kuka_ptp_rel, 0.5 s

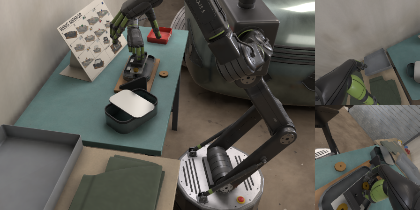R joints 98 57 -116 94 -48 59 101, 435 -232 917, -1 -1 -100, -14 99 -1, 18, tips 12 30 124, 24 63 125, 6 63 125, -10 42 56, -22 42 51. L joints 126 55 -68 75 84 -110 19, 459 381 1353, 0 0 -100, -100 0 0, 96, tips 15 12 123, 21 -106 124, 4 -106 125, -13 -107 122, -28 -104 102. Torso joints 431. Base. Camera 480 1217 1791, -7 -77 -63, -100 9 1

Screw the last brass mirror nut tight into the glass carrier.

R: PTP_REL {A1 0.61, A2 1.03, A3 -0.74, A4 1.51, A5 -0.90, A6 -2.54, A7 3.63}
R: GRIP(30.7)
R: SET_thumb({thumb_x 2.5, thumb_y -6.4, thumb_z 0.1})
R: SET_index({index_x 0.1, index_y 5.0, index_z 0.1})
R: SET_middle({middle_x -0.1, middle_y 7.1, middle_z 0.4})
R: SET_ring({ring_x 0.2, ring_y -2.3, ring_z 7.7})
R: SET_little({little_x 0.5, little_y -2.2, little_z 6.7})
L: PTP_REL {A1 -0.06, A2 -0.06, A3 -0.03, A4 -0.05, A5 -0.03, A6 0.06, A7 -0.01}
